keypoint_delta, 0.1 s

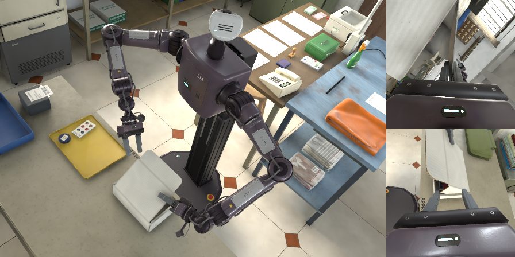R -43 1182 867, 27 71 -66, -68 -35 -65, 55. L 94 1226 688, -81 12 57, -40 -82 -40, 8. Base. Camera 1364, 14 74 65, 98 -18 0

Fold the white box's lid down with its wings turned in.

R521463496468514491468490490 L500501499504506503498493497 B500500500
